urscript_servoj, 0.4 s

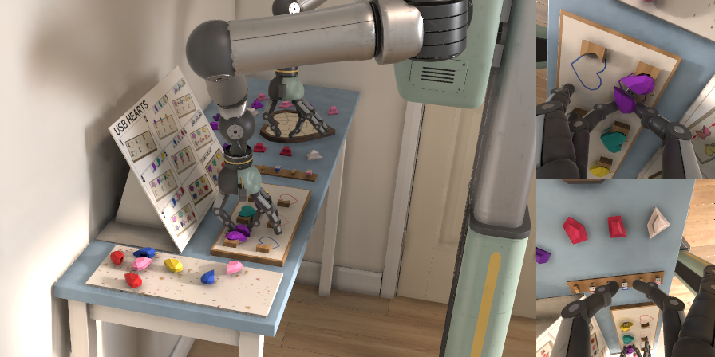R joints 85 67 -113 112 -61 -4 -47, 401 -331 892, -6 14 -99, -100 1 7, 18, tips 0 -19 144, 23 102 129, 0 18 146, -23 102 129. L joints 83 18 -121 100 -58 -9 6, 412 73 833, -7 -2 -100, 96 26 -7, 20, tips 0 21 144, 23 -78 145, 0 -17 146, -23 -79 145. Torso joints 837. Base. Camera 77 1500 1669, 17 -88 -44, -97 -22 5
servoj([1.4763, 1.1701, -1.9724, 1.9519, -1.0731, -0.0632, -0.8254]) # right
rq_move(218) # right
set_thumb([0.000, -0.019, 0.144]) # right
set_index([0.023, 0.102, 0.129]) # right
set_middle([0.000, 0.018, 0.146]) # right
set_ring([-0.023, 0.102, 0.129]) # right
servoj([1.4403, 0.3172, -2.1057, 1.7516, -1.0131, -0.1522, 0.0971]) # left
rq_move(215) # left
set_thumb([0.000, 0.021, 0.144]) # left
set_index([0.023, -0.078, 0.145]) # left
set_middle([0.000, -0.017, 0.146]) # left
set_ring([-0.023, -0.079, 0.145]) # left
set_torso([0.837])
set_base([0.000, 0.000, 0.0000])

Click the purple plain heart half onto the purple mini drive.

servoj([1.4768, 1.1681, -1.9721, 1.9526, -1.0743, -0.0638, -0.8227]) # right
rq_move(217) # right
set_thumb([0.000, -0.018, 0.144]) # right
set_index([0.023, 0.102, 0.130]) # right
servoj([1.4414, 0.3274, -2.1094, 1.7541, -1.0116, -0.1547, 0.0889]) # left
rq_move(245) # left
set_thumb([0.000, 0.012, 0.141]) # left
set_middle([0.000, 0.001, 0.139]) # left
set_ring([-0.023, -0.078, 0.145]) # left
